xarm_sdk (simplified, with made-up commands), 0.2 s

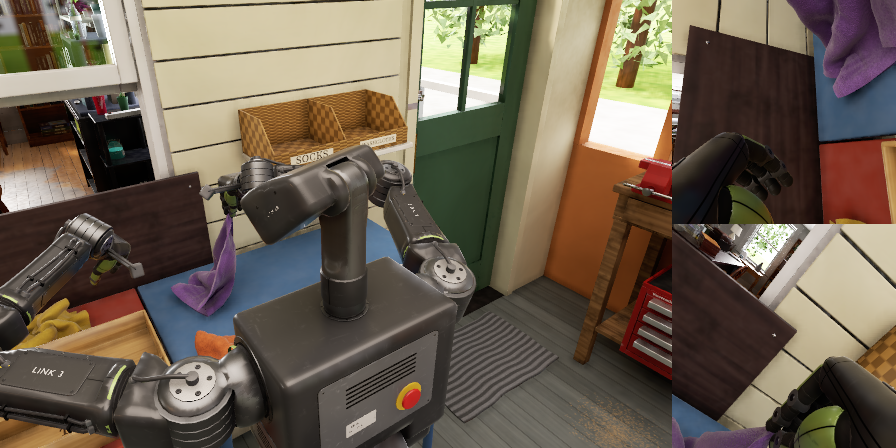R 588 -38 1046, 39 -1 -92, 92 -1 39, 0, tips 12 38 125, 22 48 125, 3 51 126, -12 47 122, -28 49 109. L 602 265 967, 43 40 -81, -68 74 0, 38, tips 15 -20 124, 21 -73 125, 4 -73 125, -12 -74 122, -28 -76 109. Base. Camera -412 290 1536, 75 -48 -46, -55 -84 -2
right.set_servo_cartesian([588.1, -38.3, 1046.3, 157.1, 0.3, 89.2])
right.set_gripper_position(0)
right.move_thumb(11.5, 38.1, 125.2)
right.move_index(21.9, 48.2, 125.0)
right.move_middle(3.0, 50.9, 126.4)
right.move_ring(-12.3, 47.0, 121.5)
right.move_little(-27.8, 49.0, 108.8)
left.set_servo_cartesian([602.0, 265.0, 967.5, 179.9, 35.7, -137.4])
left.set_gripper_position(334)
left.move_thumb(15.2, -20.4, 124.4)
left.move_index(20.7, -73.2, 125.4)
left.move_middle(3.9, -73.2, 125.1)
left.move_ring(-12.2, -74.1, 121.8)
left.move_little(-27.8, -75.5, 109.2)
base.move(0.0, 0.0, 0.0)

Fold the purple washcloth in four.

right.set_servo_cartesian([585.0, -48.5, 1078.5, 154.7, 0.8, 87.7])
right.move_thumb(18.7, 73.6, 108.3)
right.move_index(18.5, 30.3, 116.7)
right.move_middle(4.8, 40.7, 121.2)
right.move_ring(-12.3, 46.9, 121.5)
right.move_little(-27.8, 49.4, 108.7)
left.set_servo_cartesian([602.0, 265.2, 967.4, 179.9, 35.6, -137.4])
left.set_gripper_position(335)
left.move_thumb(15.3, -20.2, 124.4)
left.move_ring(-12.1, -74.1, 121.8)
left.move_little(-27.8, -75.7, 109.2)
